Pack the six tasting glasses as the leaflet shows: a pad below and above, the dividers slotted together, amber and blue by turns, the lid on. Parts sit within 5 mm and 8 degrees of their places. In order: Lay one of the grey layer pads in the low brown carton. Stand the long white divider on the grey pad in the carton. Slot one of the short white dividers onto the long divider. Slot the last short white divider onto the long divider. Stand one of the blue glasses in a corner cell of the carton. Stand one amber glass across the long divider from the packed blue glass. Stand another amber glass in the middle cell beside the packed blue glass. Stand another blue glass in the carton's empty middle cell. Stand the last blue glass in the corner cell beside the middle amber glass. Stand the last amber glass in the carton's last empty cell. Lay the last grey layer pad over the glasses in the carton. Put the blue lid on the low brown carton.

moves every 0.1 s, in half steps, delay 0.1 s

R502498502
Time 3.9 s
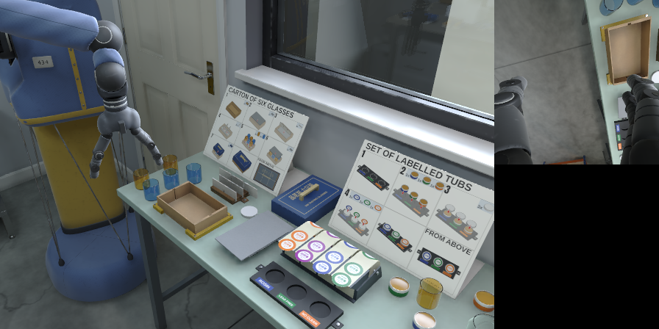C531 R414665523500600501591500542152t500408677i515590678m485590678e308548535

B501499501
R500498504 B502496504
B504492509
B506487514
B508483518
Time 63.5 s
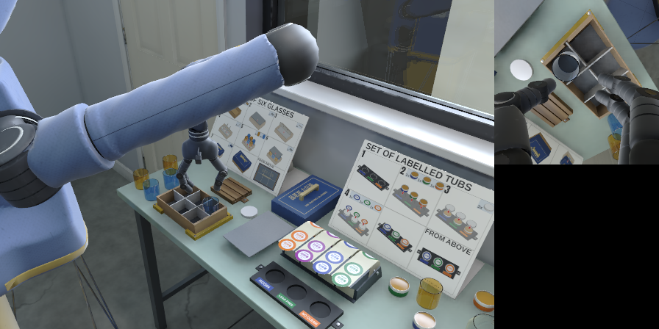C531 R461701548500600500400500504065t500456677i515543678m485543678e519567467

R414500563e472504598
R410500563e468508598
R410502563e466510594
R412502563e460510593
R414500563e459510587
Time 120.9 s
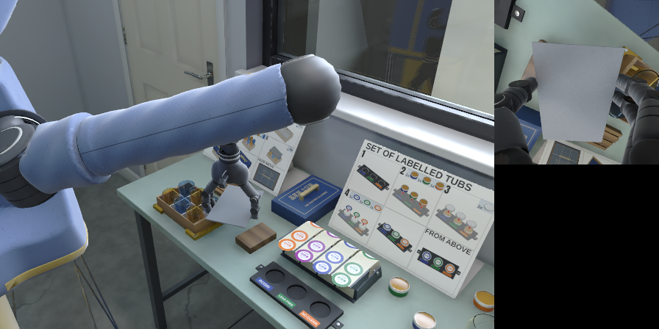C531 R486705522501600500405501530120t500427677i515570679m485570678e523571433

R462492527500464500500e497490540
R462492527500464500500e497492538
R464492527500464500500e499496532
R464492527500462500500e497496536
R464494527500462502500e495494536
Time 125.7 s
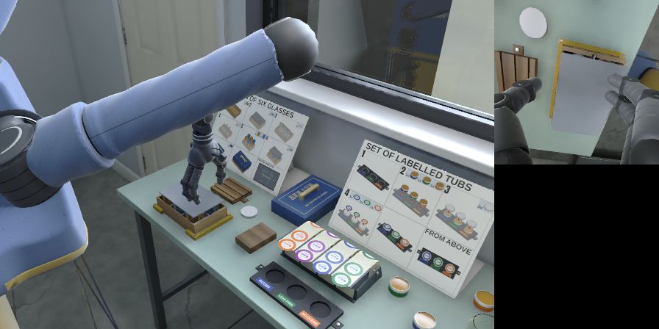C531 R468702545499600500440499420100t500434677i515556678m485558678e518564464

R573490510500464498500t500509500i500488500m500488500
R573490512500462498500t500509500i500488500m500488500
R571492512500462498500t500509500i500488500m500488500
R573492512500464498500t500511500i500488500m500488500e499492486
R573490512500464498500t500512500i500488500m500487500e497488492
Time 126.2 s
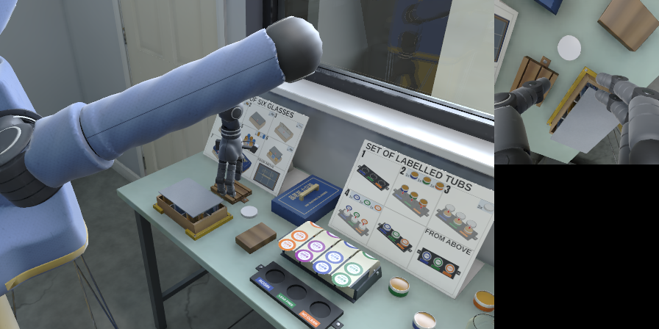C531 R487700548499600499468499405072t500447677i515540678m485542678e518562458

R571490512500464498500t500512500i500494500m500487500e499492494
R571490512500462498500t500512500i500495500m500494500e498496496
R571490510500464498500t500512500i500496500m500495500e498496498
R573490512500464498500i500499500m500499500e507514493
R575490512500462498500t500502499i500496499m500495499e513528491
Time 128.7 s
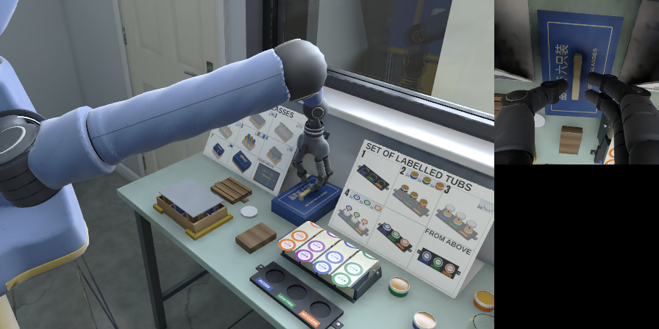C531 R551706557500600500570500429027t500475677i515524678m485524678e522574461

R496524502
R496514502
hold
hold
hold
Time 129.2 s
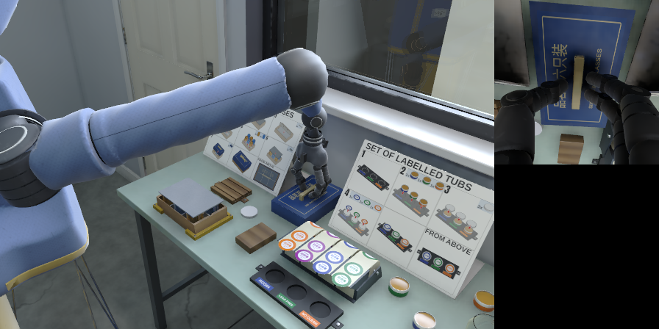C531 R550713557500600500570500429027t500475677i515524678m485524678e523578462

R498496500
hold
R498494500
hold
R498496500
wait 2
Rt500505500i500495500m500495500
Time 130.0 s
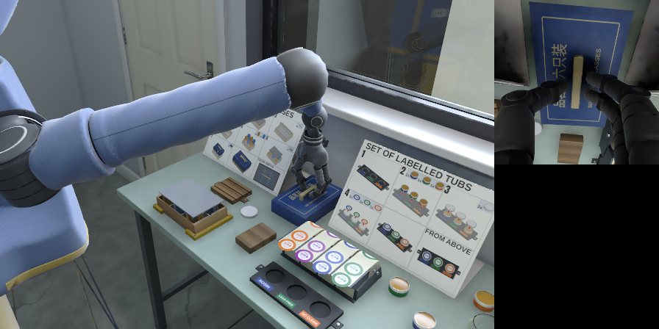C531 R551712557500600500570500429027t500475677i515524678m485524678e523578461

R498498500i500494500
Rt500505500i500494500m500495500
R496498502t500505500i500494500m500495500
R496498502t500505500i500494500m500495500
Rt500505500i500494500m500495500
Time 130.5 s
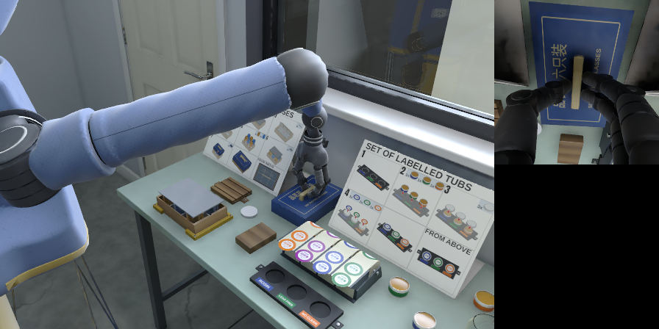C531 R550712557500600500570500429013t500482677i515517679m485518678e523578462

Rt500500499i500499500m500498500
Rt500506497i500495497m500496498
Rt500511495i500491496m500493497
Rt500515494i500489495m500490496
hold
Ri500489496
R498492500
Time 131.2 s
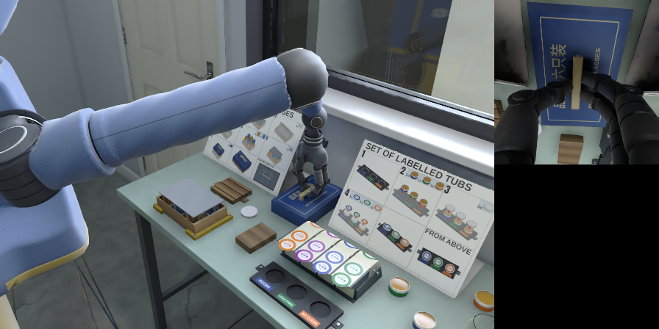C531 R550713557500600500570500429009t500484676i515515678m485515678e523578462

R498478500m500490496
R498456500
R496428500500502500500
R490410499
R478416494500508500500
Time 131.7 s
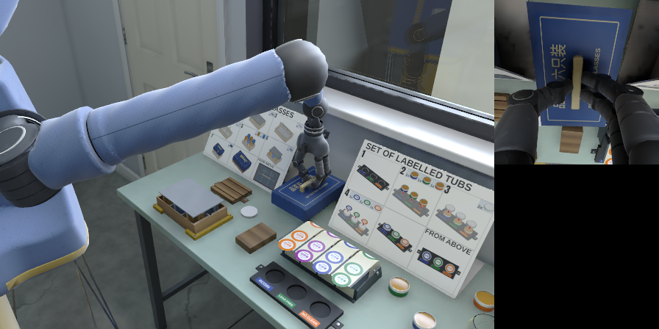C531 R550701557500600500569500428009t500484676i515515678m485515678e522573460

R463434489500516500500
R446462479498526500500e496480472
R432482476500532500500
R422494473500536502500
R420494471500536502500
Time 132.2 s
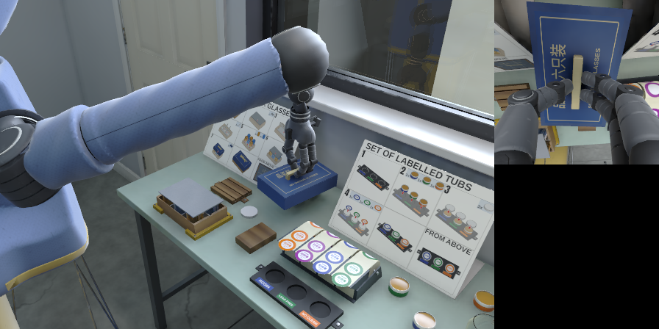C531 R539690553501600501555500417009t500484676i515515678m485515678e520565451

R420494471500536500500
R418496473500538502500e502502476
R420496477498538502500e503506482
R419496481498536502500e503508486
R419496485500536502500e503508492
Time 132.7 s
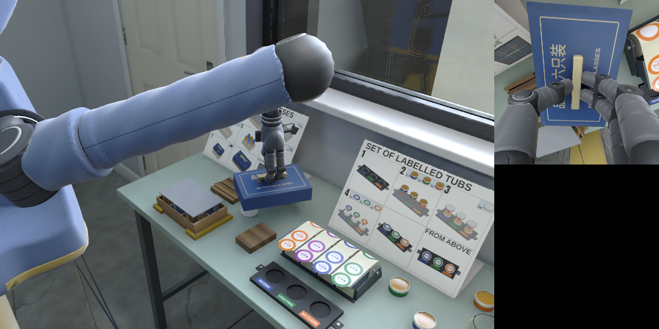C531 R516689544501600500519500402009t500484676i515515678m485515678e521565442

R419494489500536502500e502506498
R418494493500536502500e501506506
R418496497500536502500
R419496503500538502500
R419496507500538502500e498498530
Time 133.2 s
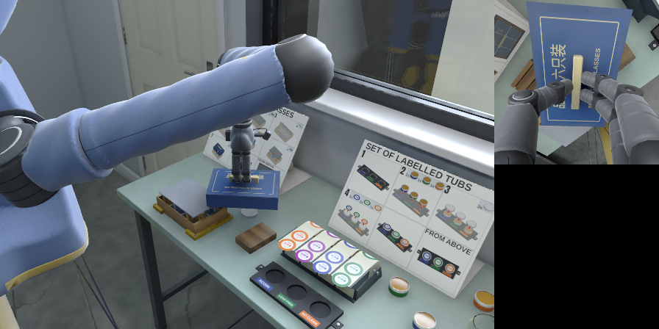C531 R494688542501600501484501401009t500484676i515515678m485515678e521566443

R417496511500536500500e486470543
R415494513500536500500e482462549
R414494517500538502500
R418494517500538502500
R418496517500536502500
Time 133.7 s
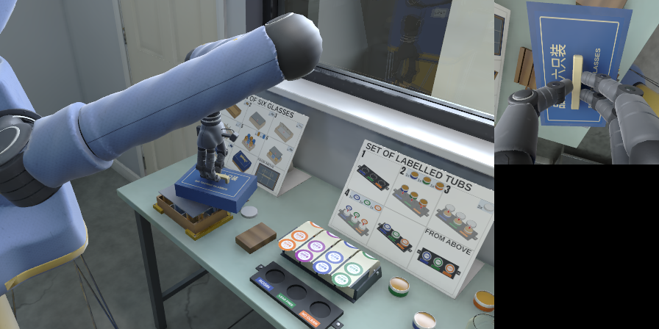C531 R471687545501600500451501413009t500484676i515515678m485515678e518560455

R418496519500536502500
R428498516500532502500e490502549
R443504513500526502500
R461516509500516500500
R480526504500508500500
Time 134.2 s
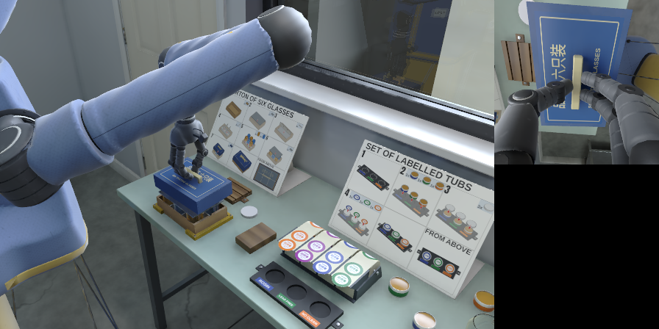C531 R453688549501600500428500431009t500484676i515515678m485515678e515560470

R492520503
hold
hold
R496496500
hold
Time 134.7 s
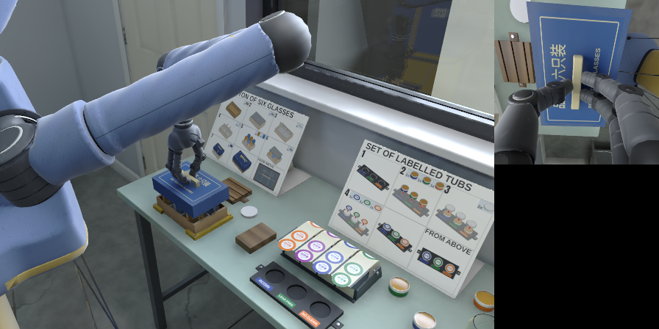C531 R452692549500600500426500433009t500484676i515515678m485515678e515563474

hold
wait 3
R496502502
R496506502498500502500
R496508502
R496510502
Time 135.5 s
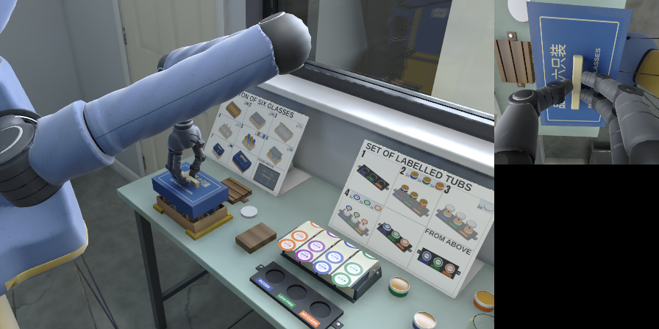C531 R451693549499600499426499433009t500484676i515515678m485515678e516564474

R496510500
R498508500
R498508500
R498508500
R498510502
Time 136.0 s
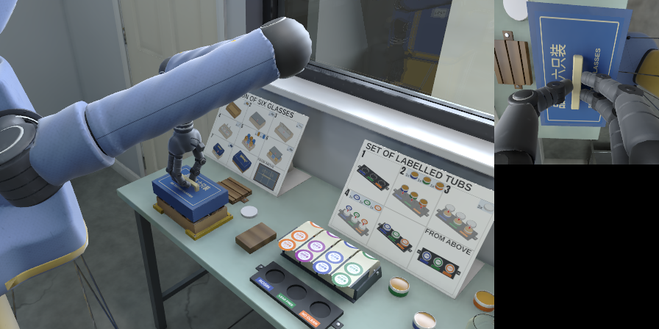C531 R451696549499600499426499433009t500484676i515515678m485515678e516566475

R498510502
R496510500
R496508500
R498508500e502504498
R498508502
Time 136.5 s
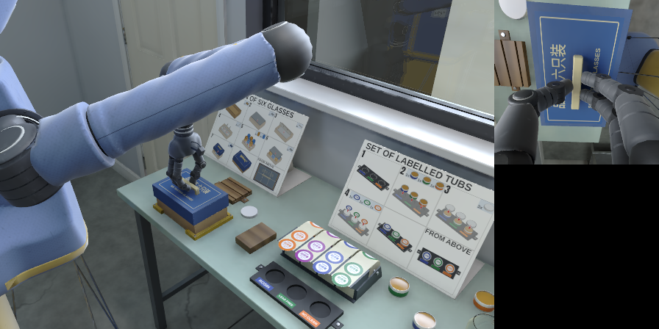C531 R451699549499600499426499433009t500484676i515515678m485515678e517569476

R498508502
R498510500
R498510500
R498508500
R498508500
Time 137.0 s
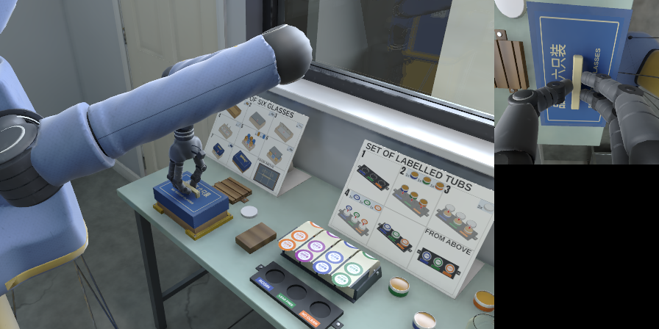C531 R451702549499600499426499433009t500484676i515515678m485515678e517571477

R496510502
R496510502
R498508500
R498508500
hold
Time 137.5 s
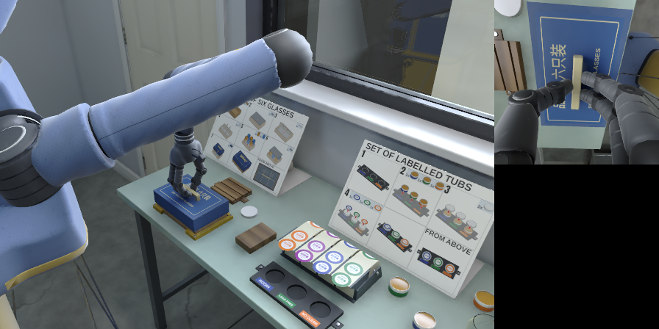C531 R451705549499600499426499433009t500484676i515515678m485515678e517573478

R498498500
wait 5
R496498502t500510496i500491497m500492497
R496496502498500500500t500504499i500497499m500497499
Rt500499500i500501500m500501500
R498494500500500500500t500498500i500502500m500502500
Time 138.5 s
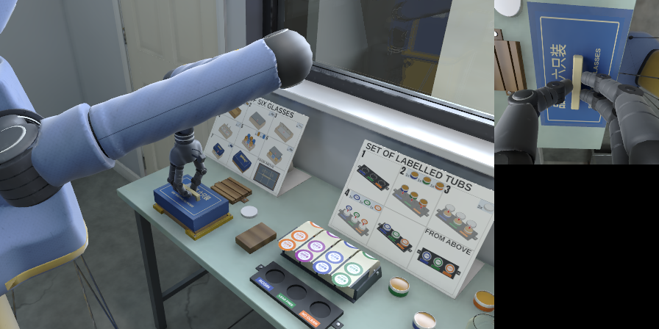C531 R451705549499600498426498433009t500483676i515515678m485515678e517573479

R498482500t500497500i500503500m500503500
R496464500t500496500i500504500m500504500
R492444497t500489500i500511500m500511500
R487428493t500486500i500515500m500514500
R475422482m500512500e488446471
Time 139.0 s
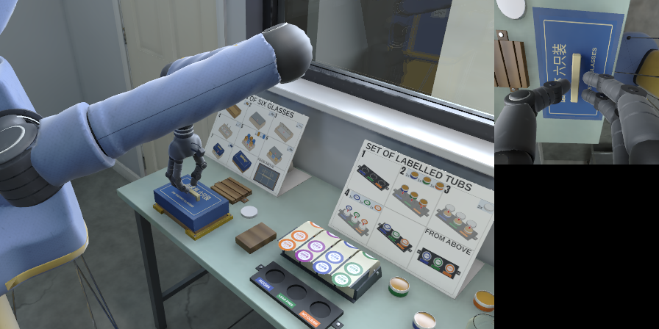C531 R451698549499600498426498433022t500477677i515521678m485521678e517568476

R464422471e487444469
R453428462e489448469
R446432455t500499500e486452471
R448438455e486456473
R451444460e486458473
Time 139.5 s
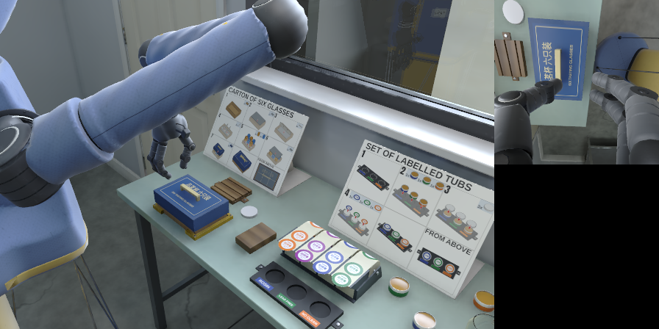C531 R443680541500600499426499433044t500466677i515533679m485533678e512553469

R460456469e490468477
R472470480e496482482
R487484491e501494486
Re505502490
R496500502
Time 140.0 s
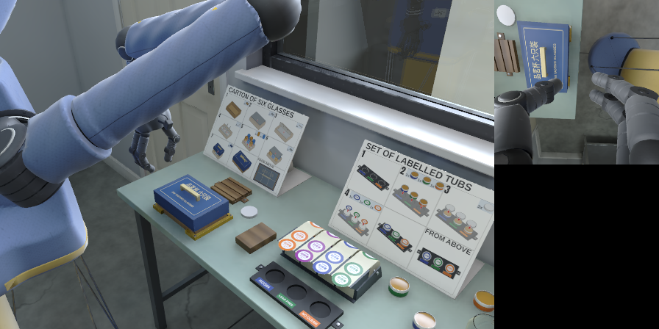C531 R433668532500600499426499433045t500466677i515533679m485533678e509544465

hold
hold
hold
hold
R498498500
hold
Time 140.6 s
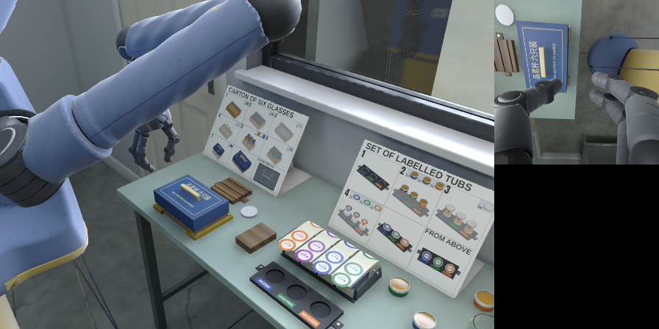C531 R433668532499600498426498433045t500466677i515533679m485533678e509544465

hold
hold
hold
hold
hold
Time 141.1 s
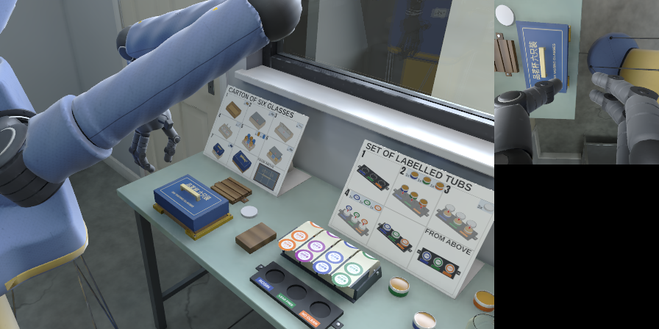C531 R433668532499600498426498433045t500466677i515533679m485533678e509544465

hold
hold
hold
hold
hold
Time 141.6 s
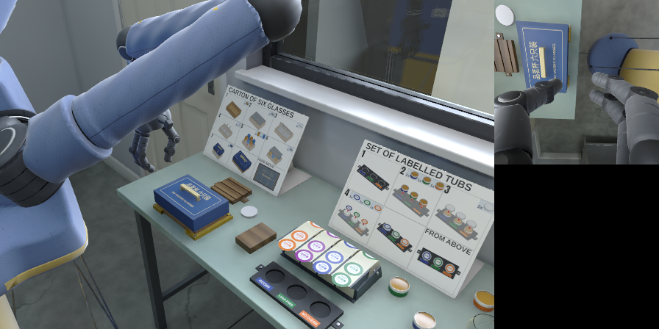C531 R433668532499600498426498433045t500466677i515533679m485533678e509544465

done
